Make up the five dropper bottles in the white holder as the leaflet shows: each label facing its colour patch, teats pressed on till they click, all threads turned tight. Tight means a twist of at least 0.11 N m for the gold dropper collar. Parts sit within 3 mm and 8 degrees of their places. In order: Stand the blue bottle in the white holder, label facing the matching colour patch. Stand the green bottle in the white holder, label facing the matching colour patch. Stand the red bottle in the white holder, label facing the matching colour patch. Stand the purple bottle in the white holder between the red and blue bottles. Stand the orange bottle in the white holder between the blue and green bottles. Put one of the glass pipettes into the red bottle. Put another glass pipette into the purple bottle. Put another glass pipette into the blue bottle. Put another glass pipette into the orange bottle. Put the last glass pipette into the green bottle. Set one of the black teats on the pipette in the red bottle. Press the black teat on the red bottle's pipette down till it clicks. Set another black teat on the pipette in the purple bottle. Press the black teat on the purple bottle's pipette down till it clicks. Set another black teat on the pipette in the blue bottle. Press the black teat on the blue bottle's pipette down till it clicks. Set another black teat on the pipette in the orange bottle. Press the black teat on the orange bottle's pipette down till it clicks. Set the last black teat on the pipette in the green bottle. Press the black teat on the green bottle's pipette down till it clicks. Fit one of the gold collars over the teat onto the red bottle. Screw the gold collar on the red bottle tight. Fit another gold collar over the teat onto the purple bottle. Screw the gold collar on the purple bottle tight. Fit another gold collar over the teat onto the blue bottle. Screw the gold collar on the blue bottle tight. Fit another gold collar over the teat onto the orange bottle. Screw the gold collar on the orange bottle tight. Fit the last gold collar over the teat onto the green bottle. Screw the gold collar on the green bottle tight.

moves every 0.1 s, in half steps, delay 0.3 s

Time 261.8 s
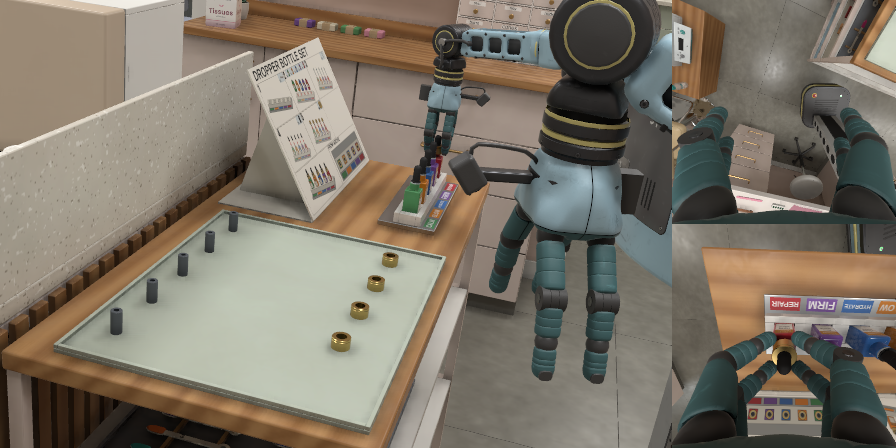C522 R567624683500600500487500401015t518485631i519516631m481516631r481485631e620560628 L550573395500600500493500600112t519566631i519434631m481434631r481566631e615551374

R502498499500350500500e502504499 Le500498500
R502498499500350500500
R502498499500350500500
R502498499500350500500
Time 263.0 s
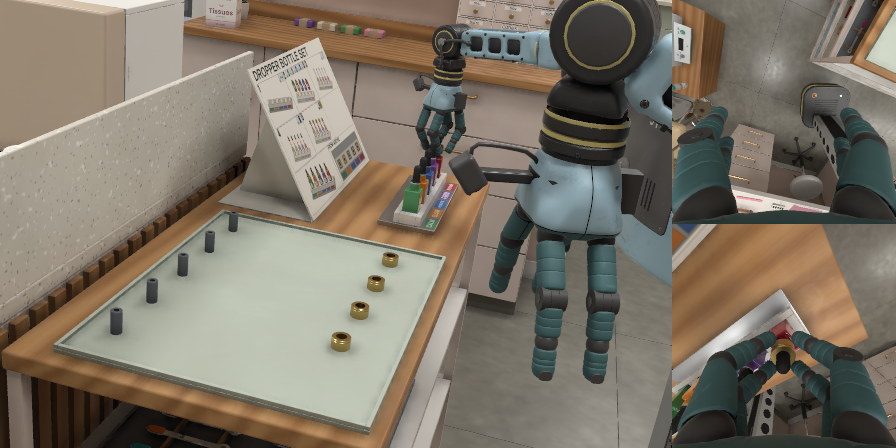C522 R567624683500600500562500579015t518485631i519516631m481516631r481485631e620560628 L550573395500600500493500600112t519566631i519434631m481434631r481566631e615551374

R502498499500350500500
R502498499500358500500
R503498500500398500500
R503498500500442500500
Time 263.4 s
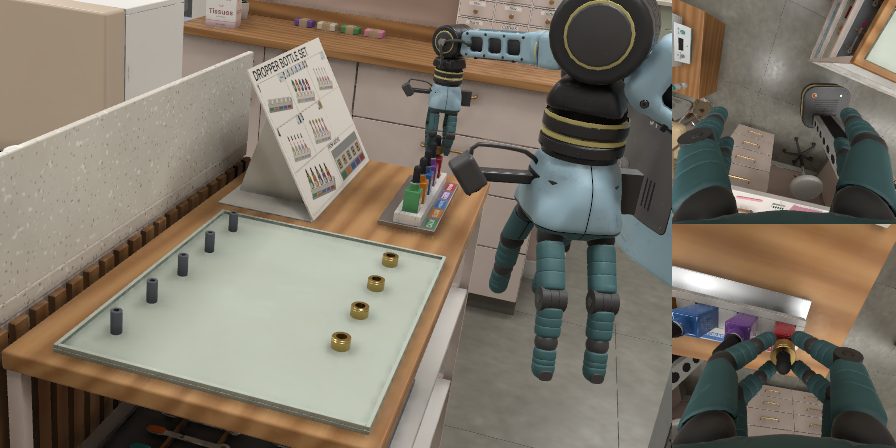C522 R567624683500600500483500599015t518485631i519516631m481516631r481485631e620560628 L550573395500600500493500600112t519566631i519434631m481434631r481566631e615551374

hold
hold
hold
hold
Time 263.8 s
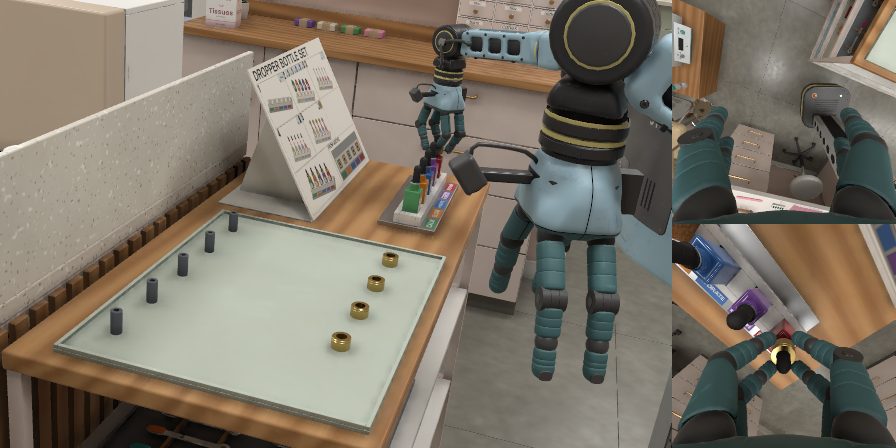C522 R567624683500600500442500581015t518485631i519516631m481516631r481485631e619560628 L550573395500600500493500600112t519566631i519434631m481434631r481566631e615551374

hold
Rt500511498i500487497m500487497r500512497
hold
Ri500489497
Rt500507498i500492497m500491497r500508497
Rt501509497i500490496m500488495r500510495
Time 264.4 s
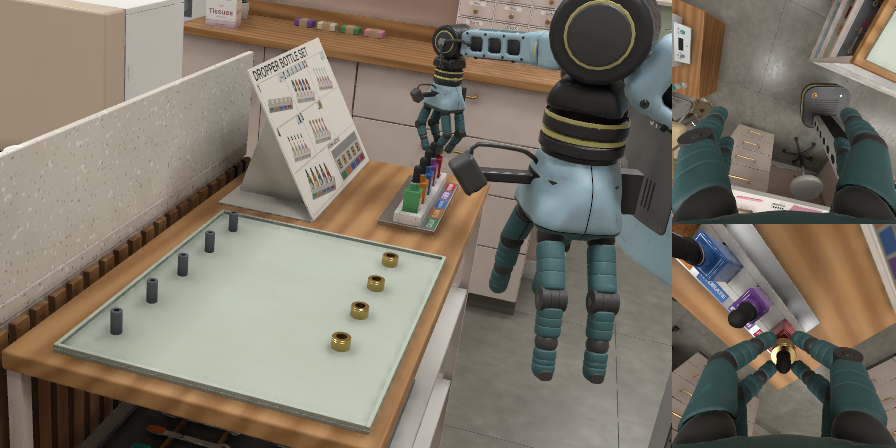C522 R567624683500600500441500581011t518486631i519514631m481514631r481486631e619560628 L550573395500600500493500600112t519566631i519434631m481434631r481566631e615551374

Rt501510497i500487494m500486493r500513493
Ri500492497m500493497r500508496
Rt500508497i500495498m500496498r500505498
Rt500506498r500504499
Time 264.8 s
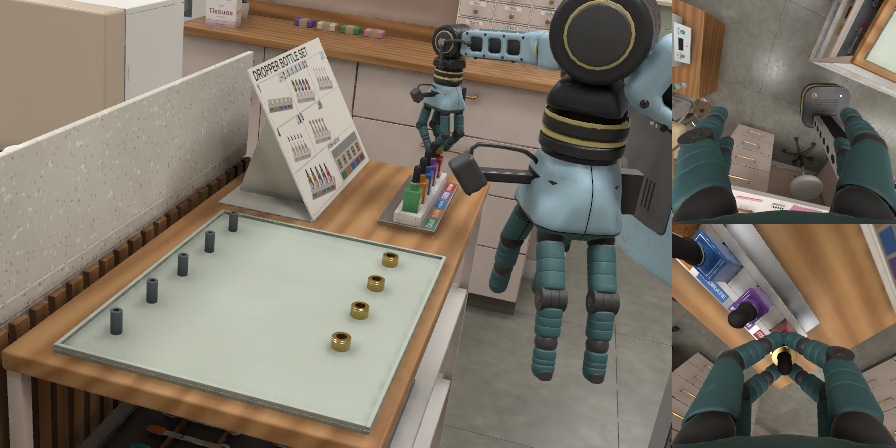C522 R567624683500600500441500581000t519494630i519506629m481506629r481494629e619560628 L550573395500600500493500600112t519566631i519434631m481434631r481566631e615551374

Ri500497498m500497498r500504498
Rr500504498
Ri500495498
hold
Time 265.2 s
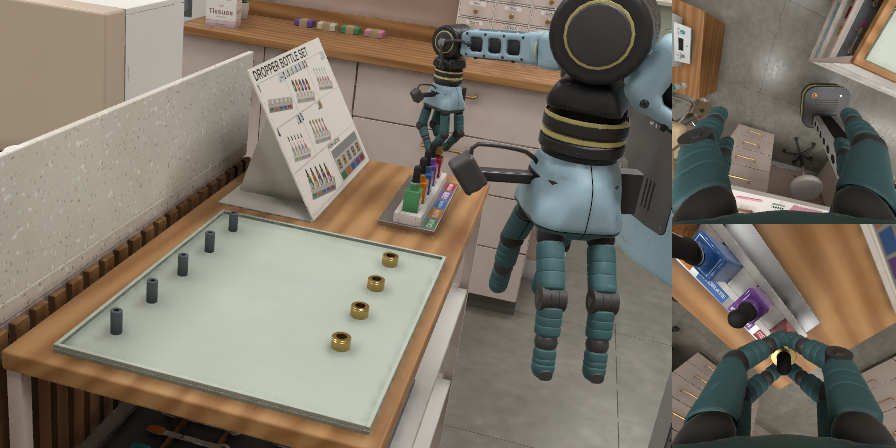C522 R567624683500600500441500581000t520498630i519507630m481506630r481493630e619560628 L550573395500600500493500600112t519566631i519434631m481434631r481566631e615551374

hold
R503498497500524500500
R503498497500550500500
R503498497500570500500e499506498
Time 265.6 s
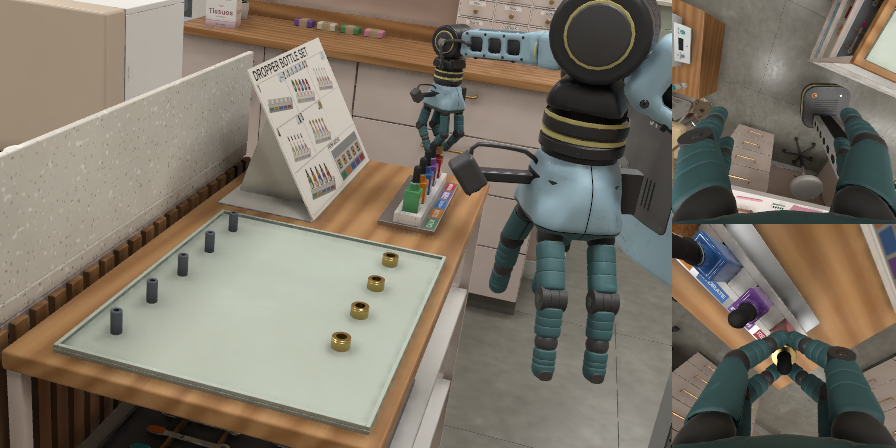C522 R567624683500600500441500581000t520498630i519510631m481507629r481494629e619560628 L550573395500600500493500600112t519566631i519434631m481434631r481566631e615551374

R502500499500580500500
R502500499500604500500
R502498499500628500500
R502498499500648500500
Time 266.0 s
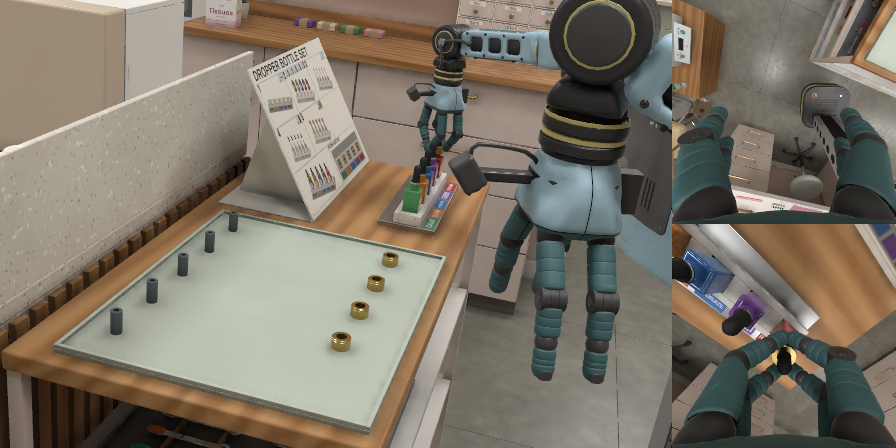C522 R567624683500600500464500593000t520498630i519510631m481507629r481494629e619560628 L550573395500600500493500600112t519566631i519434631m481434631r481566631e615551374

R502498499501656502500t499506497e503500500
R502500499503660500500
R504498499502662499500
R504498499500662500500r500503499e500502500
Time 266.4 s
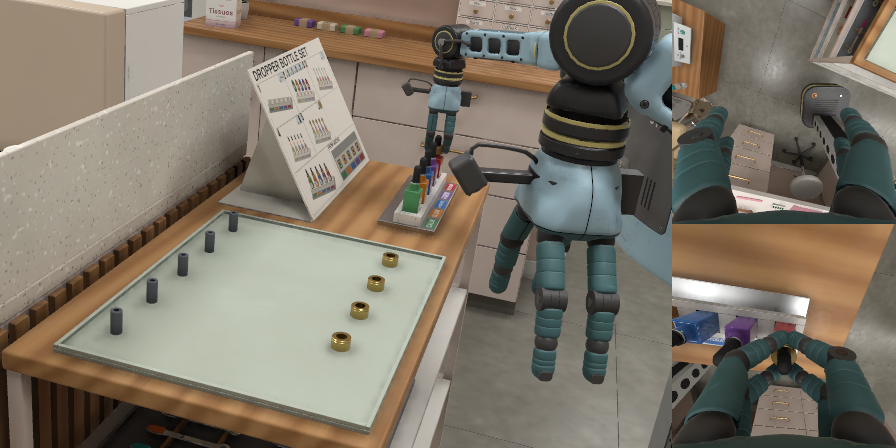C522 R567624683500600499533501594000t520498630i519510631m481507629r481494629e619560628 L550573395500600500493500600112t519566631i519434631m481434631r481566631e615551374

R502498499500662500500
R502498499500660500500
R502498499500660500500e500502500 Le499500498
R502498499500662500500
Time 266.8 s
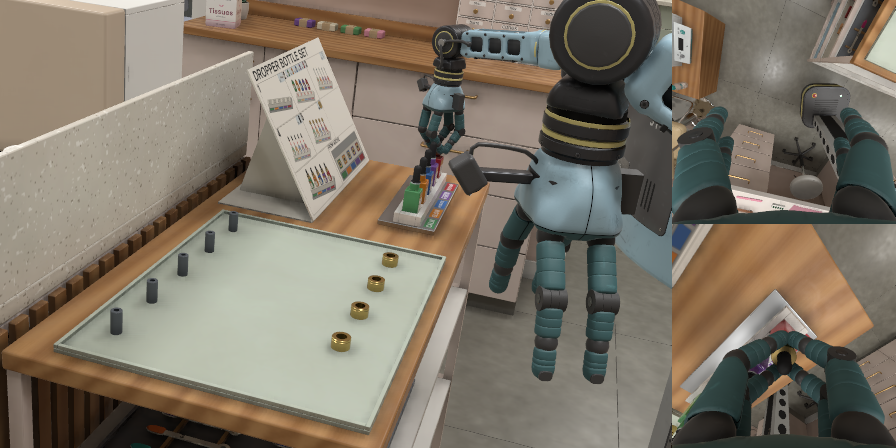C522 R567624683500600500595500533000t520498630i519510631m481507629r481494629e620560628 L550573395500600500493500600112t519566631i519434631m481434631r481566631e615552374

R502500499500662500500
R504500499502662499500
R503498497502662499500e502500499
R502498499500662500500
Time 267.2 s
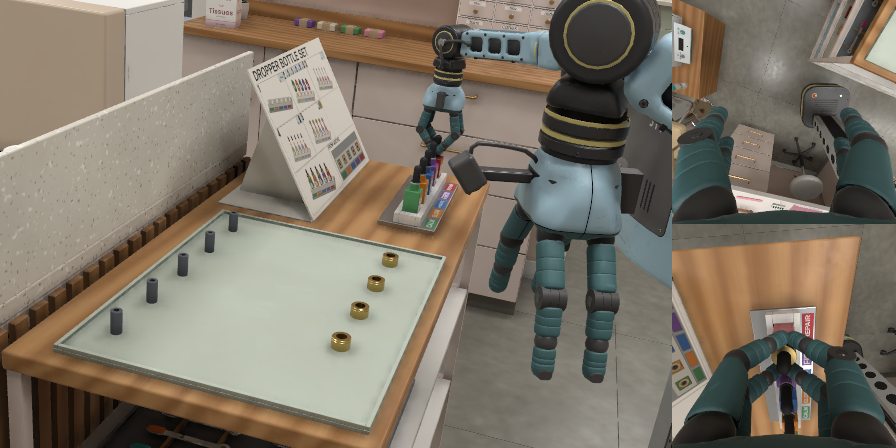C522 R567624683500600500590500457000t520498630i519510631m481507629r481494629e620560628 L550573395500600500493500600112t519566631i519434631m481434631r481566631e615552374

R502498499500660500500
R503498500500660500500e500502500 Le499500498
R502498499500662500500r500504498 Le504494502
R502498499500662500500r500505497
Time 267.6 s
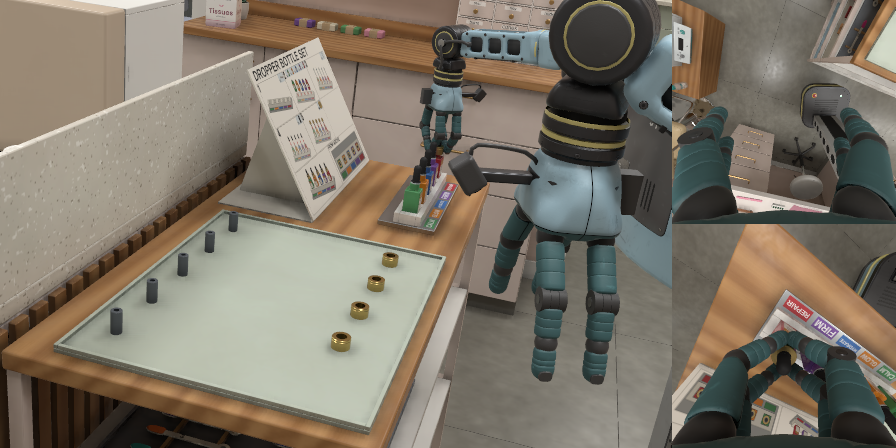C522 R567624683500600500511500401000t520498630i519510631m481507629r481494629e619560628 L550573395500600500493500600112t519566631i519434631m481434631r481566631e615552374

R503498497500662500500r500504498
R504498499500660500500r500503499
R502498499501660502500e503500500
R502498499501662502500
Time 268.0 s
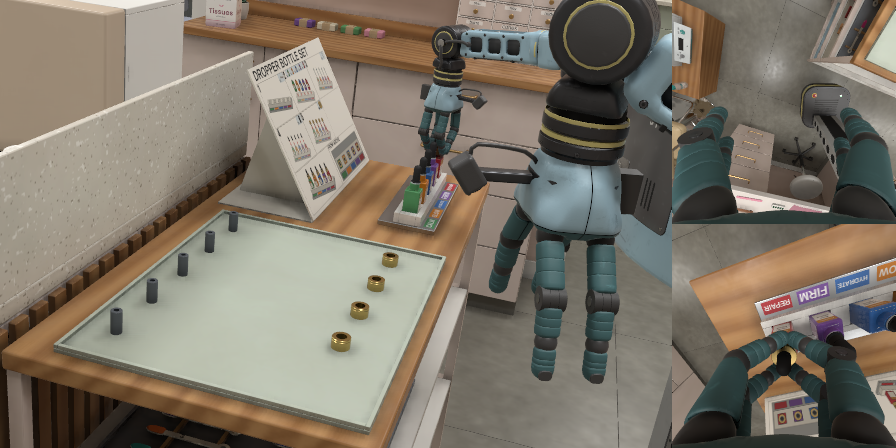C522 R567624683500600500429500430000t520498630i519510631m481507629r481494629e619560628 L550573395500600500493500600112t519566631i519434631m481434631r481566631e615551374

R502498499500654500500r500504498
R502498499500612500500r500506497
R502498499500564500500r500509495
Rr500506497
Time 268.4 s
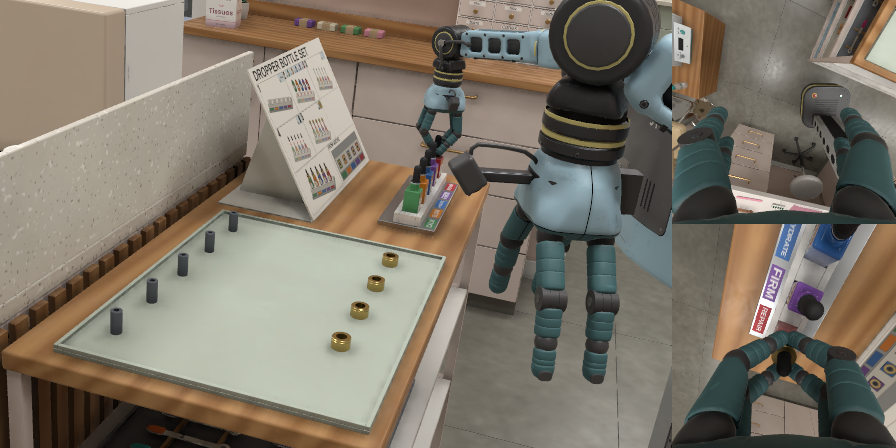C522 R567625683500600500400500500000t520498630i519510631m481507629r481494629e619559628 L550573395500600500493500600112t519566631i519434631m481434631r481566631e615551374

Rr500503498
Rr500502499
hold
Rr500504499
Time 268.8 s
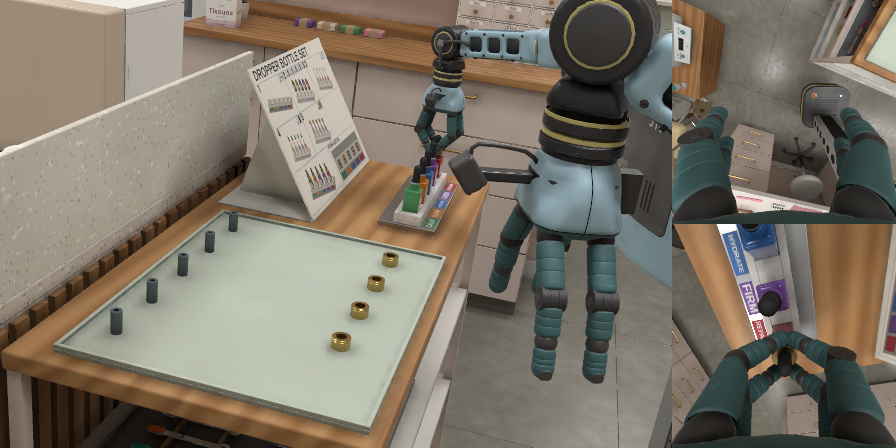C522 R567625683500600500412500547000t520498630i519510631m481508629r481495629e619559628 L550573395500600500493500600112t519566631i519434631m481434631r481566631e615551374

Rr500506498
Rr500509496
R504496499r500507497
Rr500504498
Rr500502499
hold
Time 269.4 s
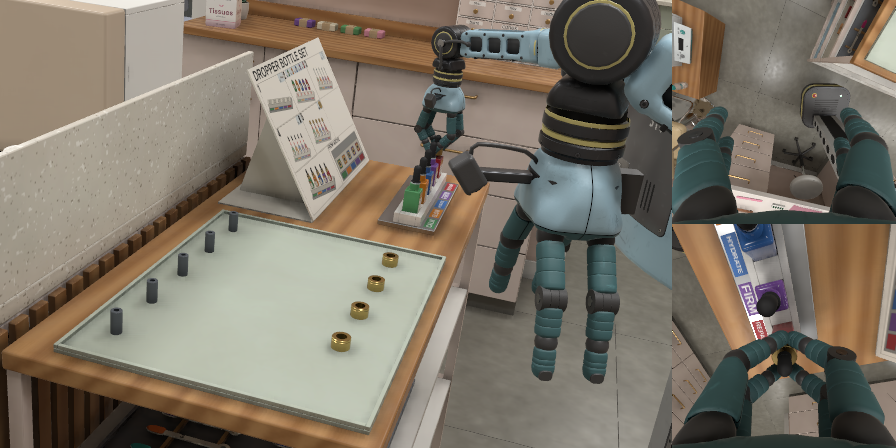C522 R567625683500600500412500548000t520498630i519510631m481508629r481495629e619559628 L550573395500600500493500600112t519566631i519434631m481434631r481566631e615551374

hold
Rt499489501i500505500m500507502r500490502
Rt499487501
Rt499487501m500508502r500487502
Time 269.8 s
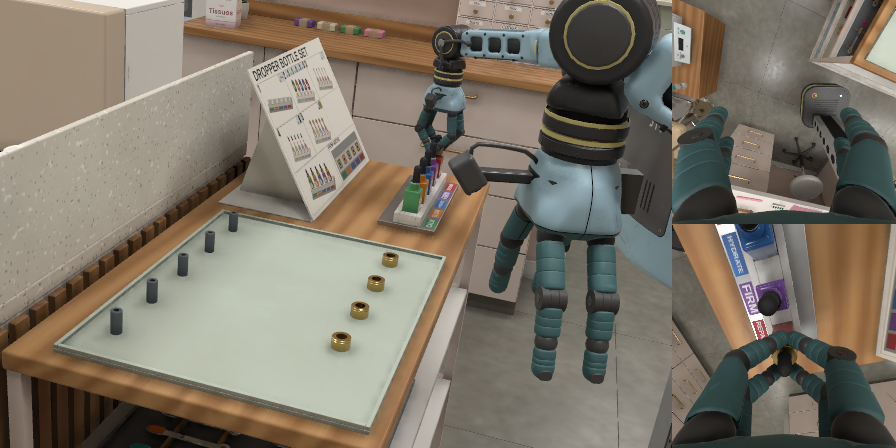C522 R567624683500600500412500548000t520498630i519510631m481508629r481495629e619559628 L550573395500600500493500600112t519566631i519434631m481434631r481566631e615551374

Rt498485500r500487501
Rt498485500m500502500r500487501
Rt499494500r500496500
Rt501504500r500504500
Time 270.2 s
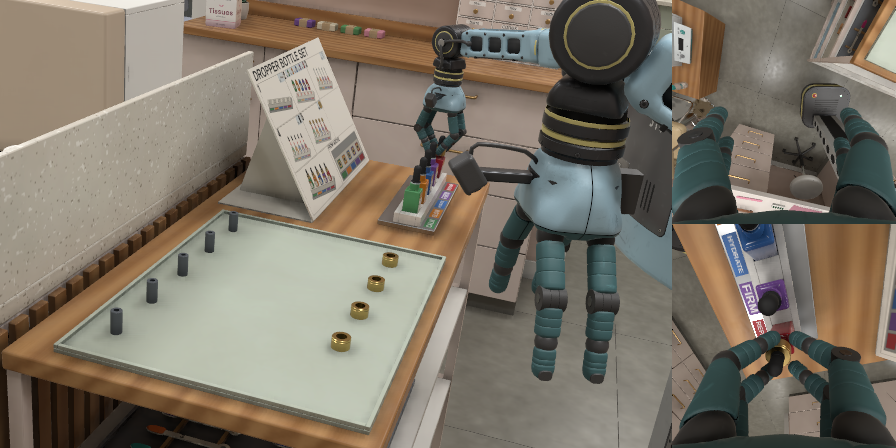C522 R567624683500600500412500548010t519487631i519514631m481513631r481486631e619559628 L550573395500600500493500600112t519566631i519434631m481434631r481566631e615551374

Rt501509500r500507500
Rr500507500
hold
hold
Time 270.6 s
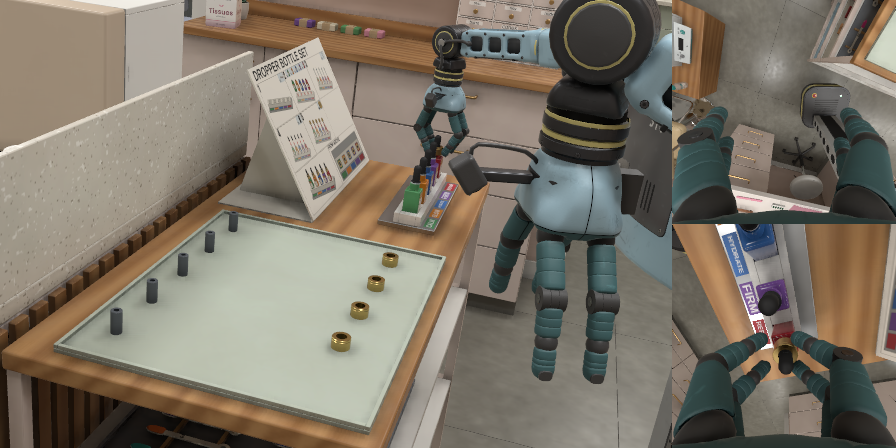C522 R567624683500600500412500548019t518479631i519515631m481515631r481479632e619559628 L550573395500600500493500600112t519566631i519434631m481434631r481566631e615551374

Rt500501500
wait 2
R502498499500450500500e503506500
R502498499500400500500
R502498499500362500500
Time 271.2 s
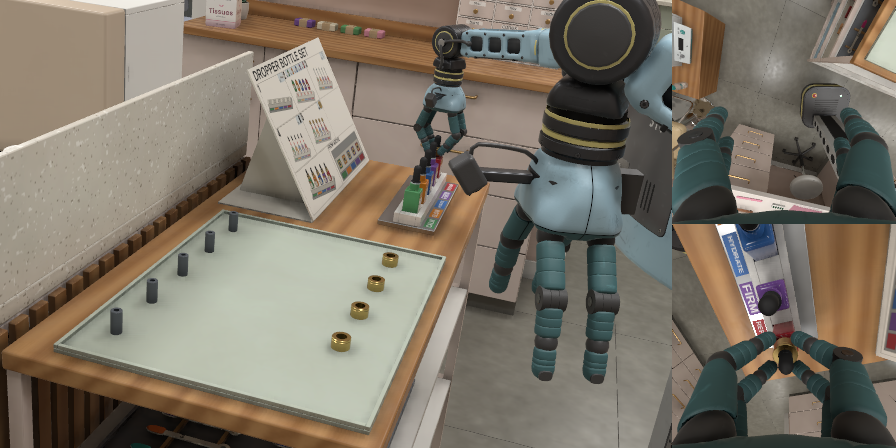C522 R567624683500600500412500548014t518485631i519515631m481515631r481485632e619559628 L550573395500600500493500600112t519566631i519434631m481434631r481566631e615551374

R502498499500348500500
R502498499500342500500e502504499 Le499500498
R502498499500340500500
R502500499500338500500
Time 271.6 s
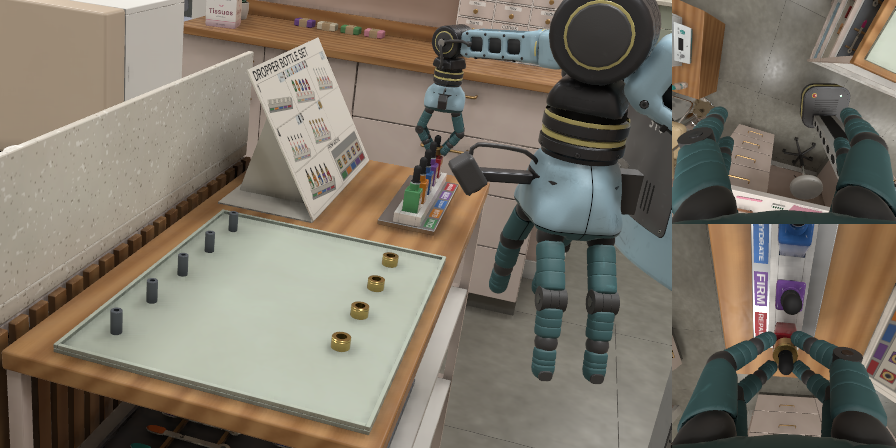C522 R567624683500600500400500498014t518485631i519515631m481515631r481485632e620559628 L550573395500600500493500600112t519566631i519434631m481434631r481566631e615551374

R503500497500338500500
R502498499500338500500e500502500
R502498499500340500500
R502498499500340500500
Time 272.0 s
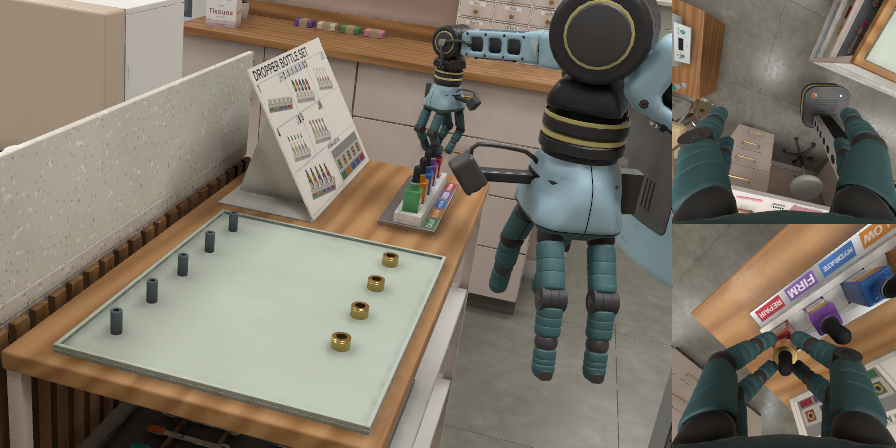C522 R567624683500600500439500421014t518485631i519515631m481515631r481485632e620559628 L550573395500600500493500600112t519566631i519434631m481434631r481566631e615552374

R503498497500340500500e500504500 Le502500499
R502498499500338500500
R503498500500338500500
R503500500500338500500e499502498
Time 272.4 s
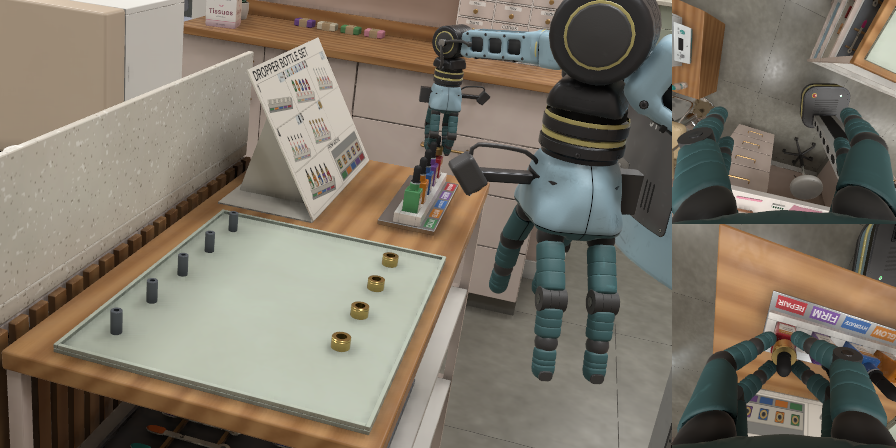C522 R567624683500600500524500403014t518485631i519515631m481515631r481485632e620560628 L550573395500600500493500600112t519566631i519434631m481434631r481566631e615552374

R503498500500338500500
R502498499500340500500
R502498499501340502500e503504497
R503498497501340502500 Le501494502
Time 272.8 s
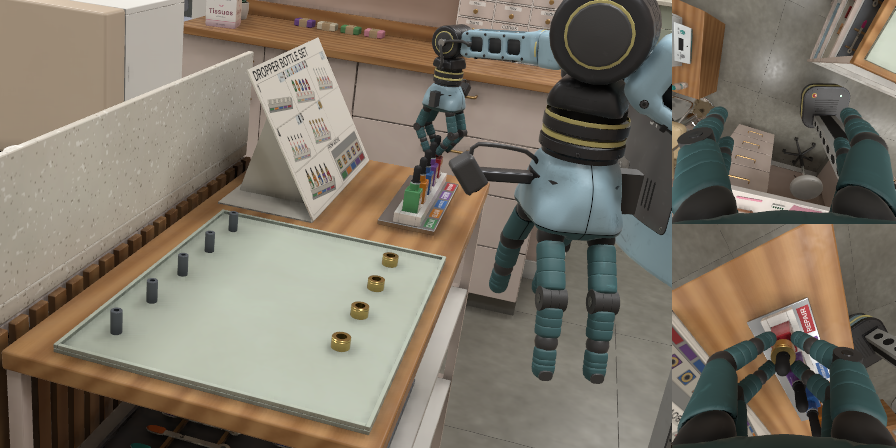C522 R567624683500600500591500459014t518485631i519515631m481515631r481485632e619560628 L550573395500600500493500600112t519566631i519434631m481434631r481566631e615552374

R503498497500338500500e503506497
R503498497500338500500
R502500499500338500500
R502500499500338500500
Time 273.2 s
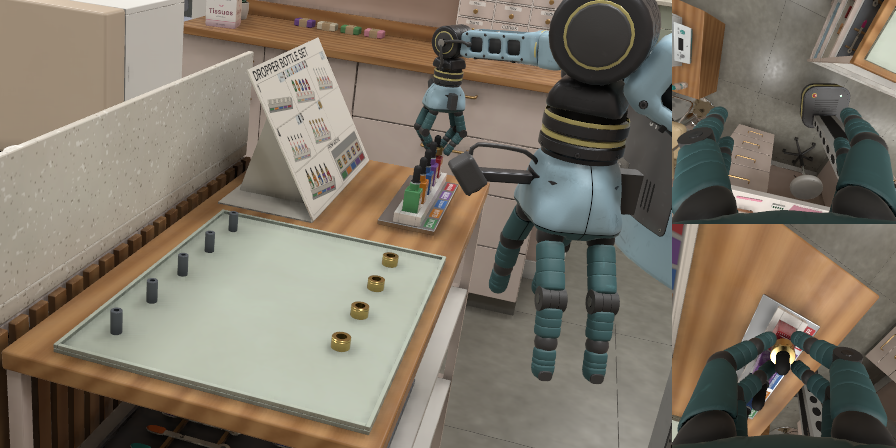C522 R567624683500600500589500545014t518485631i519515631m481515631r481485632e620560628 L550573395500600500493500600112t519566631i519434631m481434631r481566631e615551374

R502498499500338500500e497504500
R502498499499340498500
R503498500499348498500
R503498500500390500500
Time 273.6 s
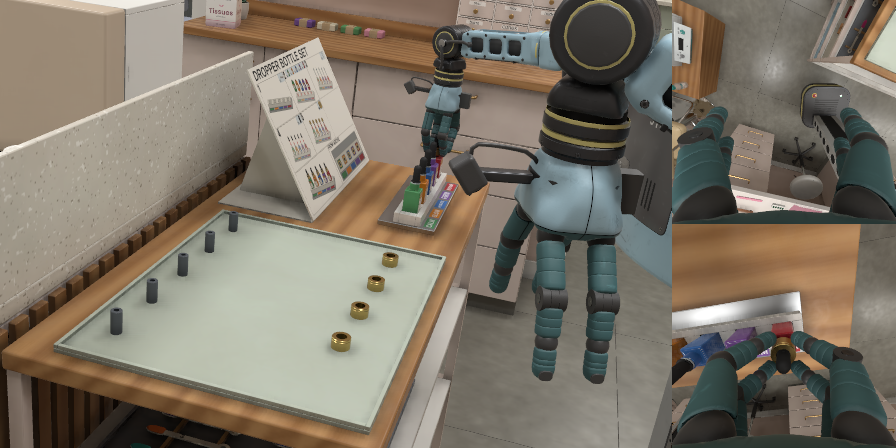C522 R567624683500600500520500598014t518485631i519515631m481515631r481485632e620560628 L550573395500600500493500600112t519566631i519434631m481434631r481566631e615551374

R502498499498436501500
hold
hold
R502498499500498500500
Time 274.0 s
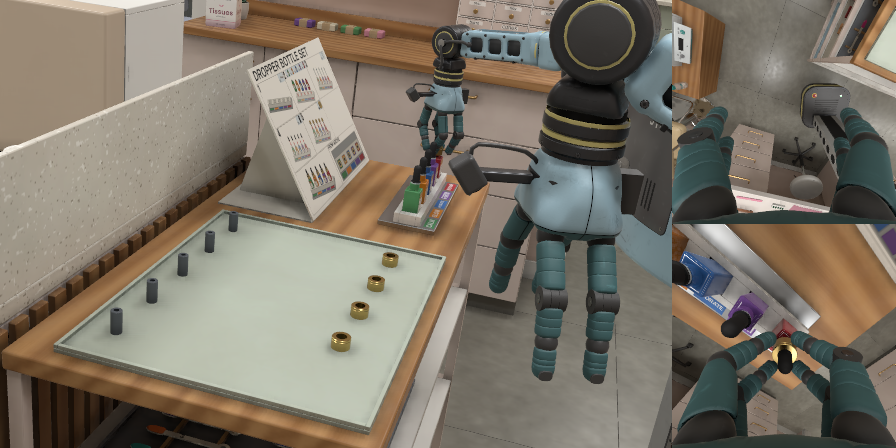C522 R567624683500600500451500587014t518485631i519515631m481515631r481485632e620560628 L550573395500600500493500600112t519566631i519434631m481434631r481566631e615551374

hold
Rt500511498i500488497m500488497r500512496
hold
Rm500489497r500511497
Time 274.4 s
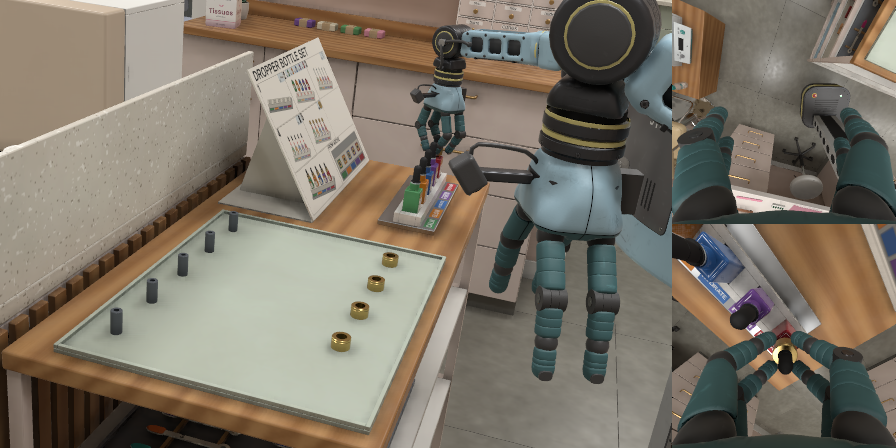C522 R567624683500600500441500581014t518485631i519515631m481515631r481485632e620560628 L550573395500600500493500600112t519566631i519434631m481434631r481566631e615551374

Rt500506499i500493498m500491497r500508498
Rm500491497r500510497
Rt500503499i500495498m500494497r500506497
Rt500504498i500496498m500495498r500504498
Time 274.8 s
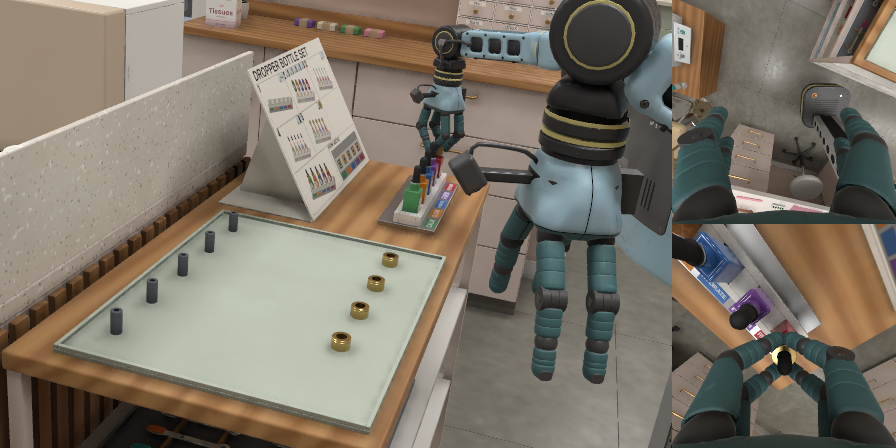C522 R567624683500600500441500581000t519494630i519507630m481507630r481494630e620560628 L550573395500600500493500600112t519566631i519434631m481434631r481566631e615551374

Rm500496498r500503498
Rt500503499
Rt500502499
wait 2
R503500500500550500500
R503500500500600500500e499502498
R503500500500638500500
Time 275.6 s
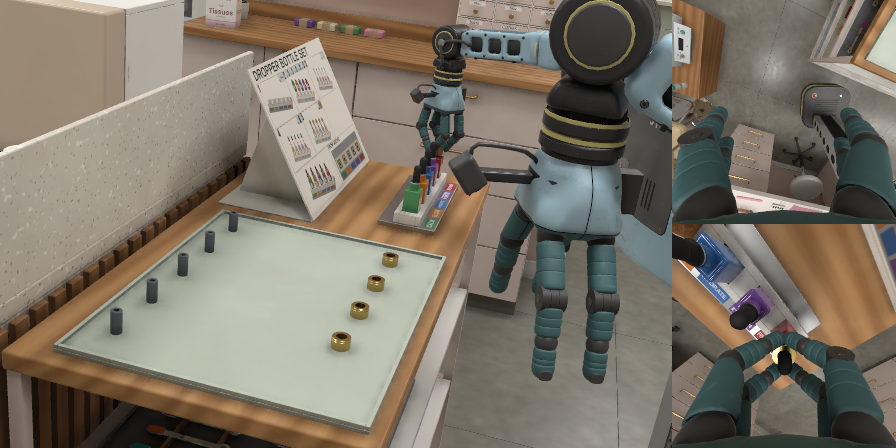C522 R567624683500600500441500581000t519494630i519507630m481507630r481494629e620560628 L550573395500600500493500600112t519566631i519434631m481434631r481566631e615551374

R503500500500654500500
R503500500500658500500e502502499
R504500499502660499500
R503500497502662499500
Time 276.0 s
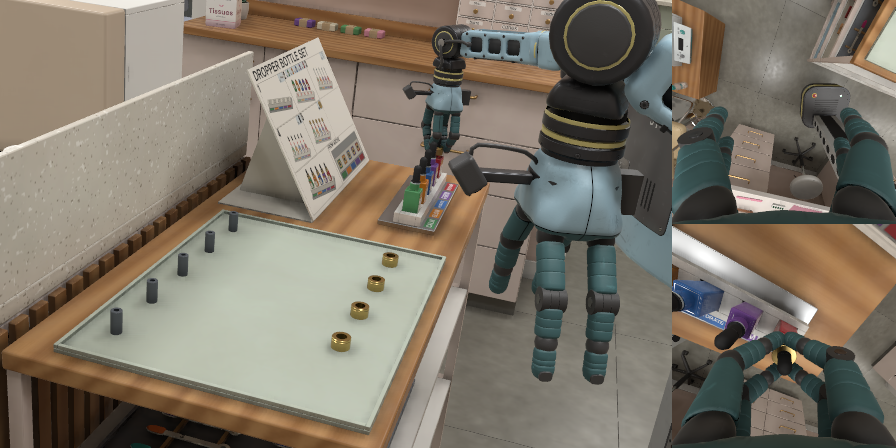C522 R567624683500600499500501600000t519494630i519507629m481507630r481494629e619560628 L550573395500600500493500600112t519566631i519434631m481434631r481566631e615551374

R502500499502662499500e503502500 Le499500498
R502500499501662502500
R503500500501660502500
R503500500500660500500
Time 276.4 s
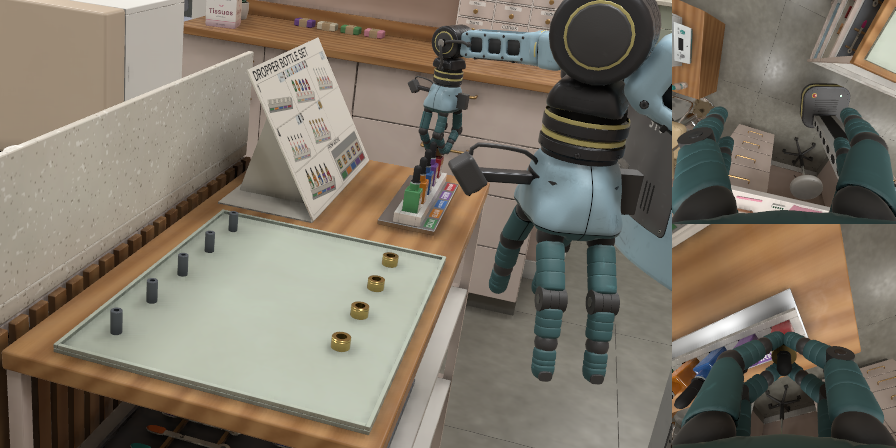C522 R567624683500600500571500571000t519494630i519507629m481507630r481494629e619560628 L550573395500600500493500600112t519566631i519434631m481434631r481566631e615551374

R503498500500662500500e499500498
R502500499500662500500
R502500499500662500500
R503500497500662500500e501500502
